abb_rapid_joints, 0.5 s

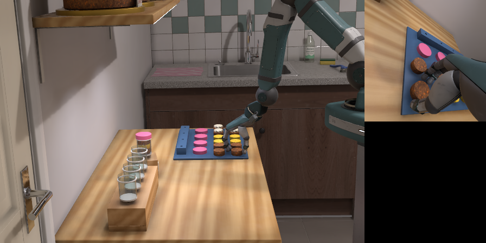R joints 59 38 133 -28 0, 298 -374 29, 0 0 -100, 51 -86 0, 49, tips 15 15 124, 21 79 126, 4 79 125. Torso joints 696. Base. Camera 1238 1236 643, -40 -88 -26, -91 42 -3
MoveAbsJ [59.4,38.4,133.0,-28.3,-0.2], vmax, fine, tool0;
g_MoveTo 49.0;
Set_thumb [15.1,14.9,124.3];
Set_index [20.9,78.8,125.5];
Set_middle [3.8,79.2,124.9];
Set_torso [696.1];
Set_base [0.0,0.0,0.0];

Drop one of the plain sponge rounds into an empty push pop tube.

MoveAbsJ [59.5,38.6,132.9,-28.5,-0.2], vmax, fine, tool0;
g_MoveTo 37.0;
Set_thumb [15.1,20.0,124.3];
Set_index [20.9,73.8,125.5];
Set_middle [3.8,72.4,124.9];
Set_base [0.1,0.0,0.0];
